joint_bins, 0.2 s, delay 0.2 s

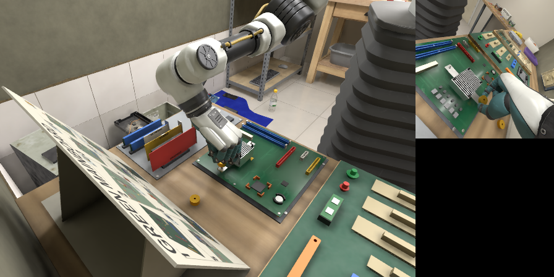R joints 31 34 54 64 -97 -103, 441 -426 36, 3 -2 -100, 8 100 -1, 6, tips 15 32 124, 15 63 125, 7 45 62, -10 42 56, -22 42 51. Torso joints 440. Base. Camera 848 -298 441, -72 -29 -62, -38 92 1

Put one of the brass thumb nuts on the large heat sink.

129 127 124 127 129 126 0 128 128 128 128 128 128 128 128 128 128 128 128 128 128 128 128 128 128 128
